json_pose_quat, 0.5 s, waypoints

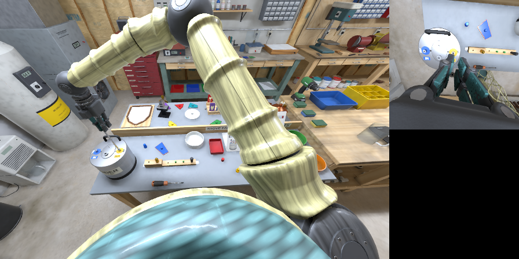R 704 247 396, 1 1 -100, -49 -87 -1, 12. Base. Head -20 48. Camera 124 -28 871, 63 -23 -74, -34 -94 0
{"arm": {"position": [0.704, 0.247, 0.396], "rotation": [0.004, -0.967, 0.253, -0.002], "gripper": 0.012}, "base": [0.000, 0.000, 0.000], "head": [-0.348, 0.839]}

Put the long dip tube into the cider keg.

{"arm": {"position": [0.706, 0.246, 0.386], "rotation": [0.003, -0.967, 0.253, -0.002], "gripper": 0.010}, "head": [-0.346, 0.838]}
